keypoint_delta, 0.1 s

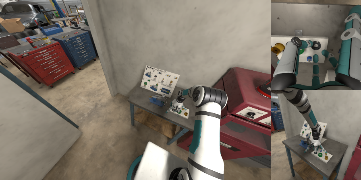R 426 872 508, 0 100 0, -16 0 99, 38, tips 0 -27 146, 109 -35 133, 16 22 146, -16 22 146, -109 -35 133. Base. Camera 922, 0 74 67, 100 0 0

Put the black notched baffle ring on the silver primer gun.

R500515500500500496499500505t500498501i502499498m501502501r498502501l496498496 B500500500
